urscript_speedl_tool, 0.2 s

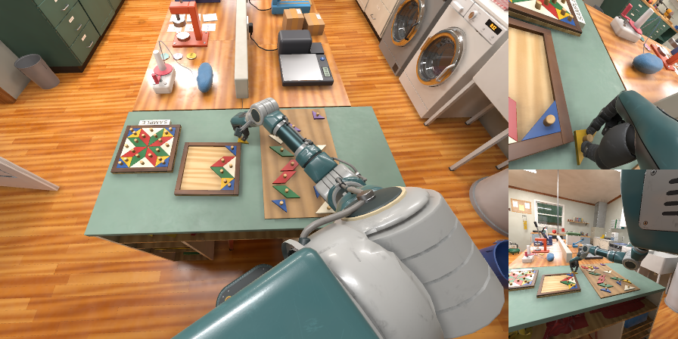R -54 671 535, 1 100 -1, -74 1 67, 3, tips 15 32 124, 16 56 126, 6 44 74, -10 40 66, -21 39 60. Base. Head -32 60. Camera 694, 0 87 49, 100 0 0

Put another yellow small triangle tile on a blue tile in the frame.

speedl(in_tool([0.001, -0.001, -0.031, 0.00, 0.00, 0.00]), a=5)
rq_move(255)
set_thumb([0.004, 0.018, -0.005])
set_index([0.006, -0.010, 0.001])
set_middle([0.000, 0.000, -0.010])
set_ring([0.000, 0.000, -0.010])
set_little([0.000, 0.000, -0.010])
set_base([0.000, 0.000, 0.00])
set_head([0.00, 0.00])
